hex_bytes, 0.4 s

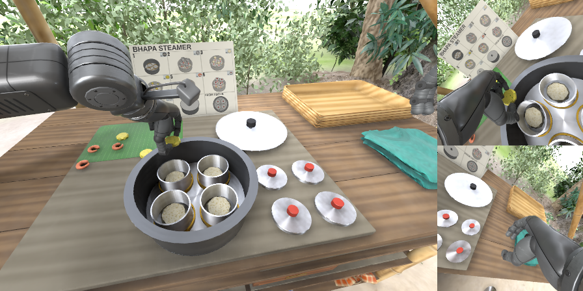R 346 138 242, 0 100 -1, 6 1 100, 33, tips 15 23 124, 23 71 125, 7 71 125, -10 40 66, -21 39 59. L -114 259 325, 0 100 0, -15 0 -99, 20, tips 17 -22 106, 17 -71 108, 6 -44 68, -10 -41 61, -21 -40 55. Base. Camera 380, -1 63 78, 100 1 0

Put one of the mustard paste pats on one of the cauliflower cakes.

800800800800800800A73800800800800800800800800800800800800800800800B8AAE48018138048D7D3180080080080180E801800800800800800800800800800800800800
